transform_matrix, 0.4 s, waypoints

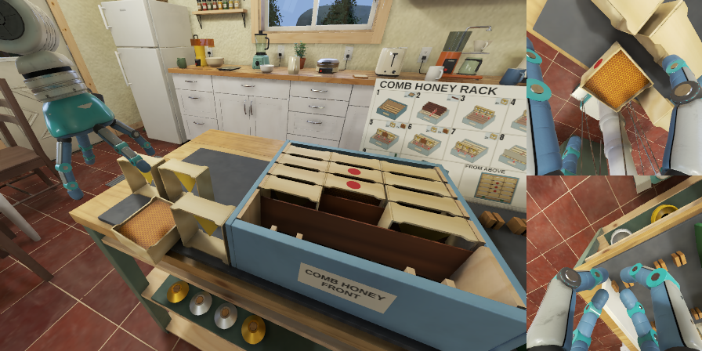R 316 -424 213, 2 -2 -100, 92 38 1, 22, tips 0 -18 123, 18 0 123, 0 18 123, -18 0 123. L 294 421 166, 8 -18 -98, 100 4 7, 125, tips 0 69 124, 93 0 111, 0 -68 124, -95 0 109. Base. Head 28 34. Camera 153 42 358, 73 39 -56, 48 -88 0
right matrix: -0.382 0.924 0.018 0.316 0.924 0.382 -0.020 -0.424 -0.025 0.009 -1.000 0.213; gripper: 0.022; thumb: 0.000 -0.018 0.123; index: 0.018 0.000 0.123; middle: 0.000 0.018 0.123; ring: -0.018 0.000 0.123
left matrix: -0.026 0.996 0.080 0.294 0.983 0.040 -0.181 0.421 -0.184 0.074 -0.980 0.166; gripper: 0.125; thumb: 0.000 0.069 0.124; index: 0.093 0.000 0.111; middle: 0.000 -0.068 0.124; ring: -0.095 0.000 0.109
base: 0.000 0.000 0.000
head: 0.496 0.599

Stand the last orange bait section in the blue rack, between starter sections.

right matrix: -0.382 0.924 0.014 0.316 0.924 0.382 -0.030 -0.424 -0.033 0.001 -0.999 0.213; index: 0.019 0.000 0.123; ring: -0.018 0.000 0.124
left matrix: -0.022 0.997 0.075 0.294 0.983 0.035 -0.179 0.419 -0.181 0.070 -0.981 0.117; gripper: 0.122; thumb: 0.000 0.069 0.123; index: 0.096 0.000 0.109; middle: 0.000 -0.069 0.123; ring: -0.096 0.000 0.108
base: 0.001 0.000 0.000
